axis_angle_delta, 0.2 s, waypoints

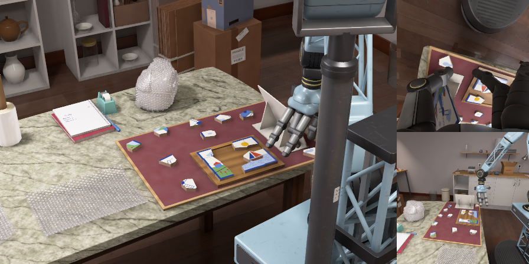R 441 -244 857, 1 5 -100, -14 99 5, 43, tips 0 -34 176, 30 123 158, 0 32 178, -30 125 157. Base. Camera -690 913 1878, 70 -48 -53, -57 -82 -2

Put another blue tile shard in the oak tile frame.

position: 0.4 -4.3 -2.1; rotation: -0.46 0.09 0.89 3.4; gripper: 4.3; thumb: 0.0 0.0 0.0; index: 0.0 0.1 -0.1; middle: 0.0 0.1 0.0; ring: 0.0 -0.1 0.0
base: 0.0 0.0 0.0
